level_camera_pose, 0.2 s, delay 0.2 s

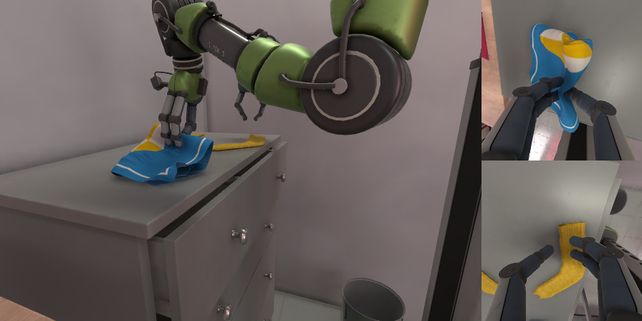R 36 62 921, 0 100 0, 99 0 -14, 24, tips 0 -21 145, 12 20 147, -12 20 147. L -135 82 508, -21 95 -24, 31 30 90, 0, tips 0 10 144, 12 -5 146, -12 -4 146. Base. Camera 328, 0 24 97, 100 2 0
R509516480500600500599500486024t500500500i500500500m500500500 L466520377479595476531530590000t500500500i500500500m500500500 B500500500

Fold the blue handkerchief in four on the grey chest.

Ri500499500 L471530388485591462532541586000t500494498i500506498m500505498
